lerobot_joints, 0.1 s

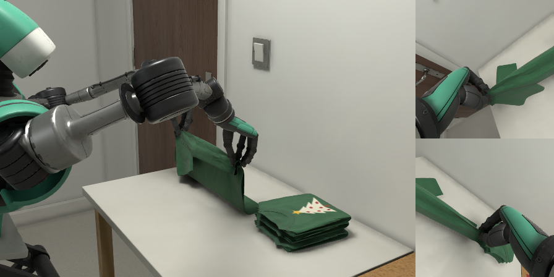R joints -44 143 55 98 81 -55 66, 618 -138 155, 0 1 -100, 100 -3 0, 0, tips 15 35 125, 22 50 126, 5 51 126, -12 47 122, -28 49 109. L joints 83 43 -56 96 52 -83 42, 629 177 153, 0 -1 -100, -100 3 0, 1, tips 16 -34 125, 21 -51 126, 7 -49 126, -12 -47 122, -28 -88 110. Torso joints 183. Base. Camera -91 -1097 593, 51 80 -30, 84 -54 1
{"right_j1.pos": -43.8, "right_j2.pos": 143.3, "right_j3.pos": 54.9, "right_j4.pos": 97.7, "right_j5.pos": 81.4, "right_j6.pos": -54.6, "right_j7.pos": 65.9, "right_grip.pos": 0, "right_thumb_x.pos": 15.2, "right_thumb_y.pos": 35.1, "right_thumb_z.pos": 124.9, "right_index_x.pos": 22.0, "right_index_y.pos": 50.0, "right_index_z.pos": 125.6, "right_middle_x.pos": 5.0, "right_middle_y.pos": 50.7, "right_middle_z.pos": 125.9, "right_ring_x.pos": -12.4, "right_ring_y.pos": 47.0, "right_ring_z.pos": 122.1, "right_little_x.pos": -27.6, "right_little_y.pos": 48.5, "right_little_z.pos": 109.3, "left_j1.pos": 82.7, "left_j2.pos": 42.6, "left_j3.pos": -56.4, "left_j4.pos": 95.7, "left_j5.pos": 52.2, "left_j6.pos": -83.5, "left_j7.pos": 41.9, "left_grip.pos": 1, "left_thumb_x.pos": 16.0, "left_thumb_y.pos": -33.8, "left_thumb_z.pos": 124.7, "left_index_x.pos": 21.2, "left_index_y.pos": -50.5, "left_index_z.pos": 125.7, "left_middle_x.pos": 6.5, "left_middle_y.pos": -49.4, "left_middle_z.pos": 126.1, "left_ring_x.pos": -12.2, "left_ring_y.pos": -47.0, "left_ring_z.pos": 121.9, "left_little_x.pos": -27.6, "left_little_y.pos": -88.0, "left_little_z.pos": 109.6, "t1.pos": 182.6, "forward.pos": 0.0, "left.pos": 0.0, "turn_left.pos": 0.0}

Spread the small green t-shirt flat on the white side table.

{"right_j1.pos": -44.0, "right_j2.pos": 144.4, "right_j3.pos": 55.6, "right_j4.pos": 94.8, "right_j5.pos": 83.2, "right_j6.pos": -54.9, "right_j7.pos": 63.5, "right_grip.pos": 0, "right_thumb_x.pos": 19.7, "right_thumb_y.pos": 72.6, "right_thumb_z.pos": 106.3, "right_index_x.pos": 18.3, "right_index_y.pos": 29.0, "right_index_z.pos": 115.9, "right_middle_x.pos": 5.0, "right_middle_y.pos": 39.5, "right_middle_z.pos": 120.0, "right_ring_x.pos": -12.4, "right_ring_y.pos": 47.2, "right_ring_z.pos": 122.0, "right_little_x.pos": -27.7, "right_little_y.pos": 49.3, "right_little_z.pos": 109.3, "left_j1.pos": 84.2, "left_j2.pos": 41.1, "left_j3.pos": -56.2, "left_j4.pos": 92.9, "left_j5.pos": 52.4, "left_j6.pos": -83.8, "left_j7.pos": 40.4, "left_grip.pos": 0, "left_thumb_x.pos": 19.3, "left_thumb_y.pos": -70.8, "left_thumb_z.pos": 106.7, "left_index_x.pos": 18.6, "left_index_y.pos": -28.4, "left_index_z.pos": 114.3, "left_middle_x.pos": 4.9, "left_middle_y.pos": -38.1, "left_middle_z.pos": 119.9, "left_ring_x.pos": -12.2, "left_ring_y.pos": -47.1, "left_ring_z.pos": 122.0, "left_little_x.pos": -27.5, "left_little_y.pos": -88.4, "left_little_z.pos": 109.8, "t1.pos": 182.6, "forward.pos": 0.0, "left.pos": 0.0, "turn_left.pos": 0.0}
